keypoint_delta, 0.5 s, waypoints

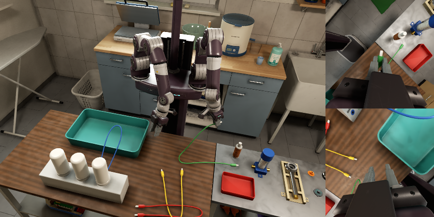R -17 971 900, -26 95 -18, -59 -1 81, 33. L 330 912 926, 29 95 9, 35 -2 -94, 14. Base. Camera 1148, 2 66 75, 100 -3 0

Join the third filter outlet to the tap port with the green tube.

R499500500501500500501500500 L444394495512489460548488435 B500500500
